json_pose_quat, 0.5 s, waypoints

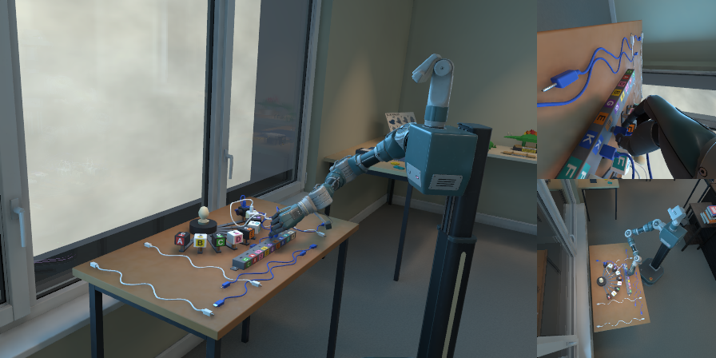R 578 -69 60, 62 -41 -67, 55 83 0, 5, tips 18 32 124, 16 59 125, 6 45 63, -10 43 56, -22 42 51. Base. Camera 744 1562 714, -8 -96 -26, -100 6 7
{"arm": {"position": [0.578, -0.069, 0.060], "rotation": [0.388, 0.264, 0.875, -0.116], "gripper": 0.005, "thumb": [0.018, 0.032, 0.124], "index": [0.016, 0.059, 0.125], "middle": [0.006, 0.045, 0.063], "ring": [-0.010, 0.043, 0.056], "little": [-0.022, 0.042, 0.051]}, "base": [0.000, 0.000, 0.000]}

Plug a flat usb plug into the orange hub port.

{"arm": {"position": [0.577, -0.069, 0.056], "gripper": 0.000, "thumb": [0.019, 0.050, 0.118], "index": [0.019, 0.042, 0.119], "middle": [0.006, 0.044, 0.063], "little": [-0.021, 0.042, 0.051]}}
